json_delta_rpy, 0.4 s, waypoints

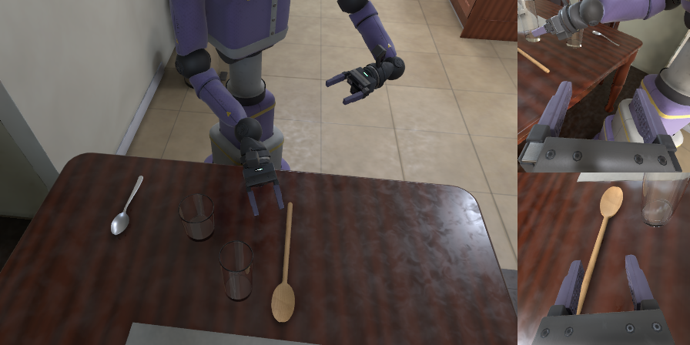R 381 -228 95, 80 -32 -50, -43 -90 -11, 46. L 253 118 172, -19 -98 -9, -98 18 5, 68. Camera 728 -544 765, -50 41 -76, 63 78 1

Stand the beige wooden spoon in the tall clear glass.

{"right": {"position": {"x": 16.1, "y": 50.5, "z": -26.7}, "rotation": {"roll": 5.3, "pitch": 22.5, "yaw": -8.1}}, "left": {"position": {"x": 0.1, "y": 0.6, "z": -0.3}}}
